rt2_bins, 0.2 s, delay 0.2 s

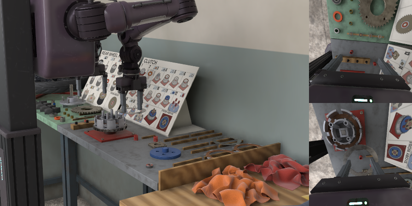R 335 14 121, 0 -1 -100, 100 0 0, 59. L 322 336 134, 0 0 -100, 100 1 0, 110. Base. Camera -521 -1466 508, 53 82 -21, 84 -54 0

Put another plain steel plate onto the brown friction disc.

0 114 154 123 128 128 128 104 128 128 128 128 128 128 0 128 128 128
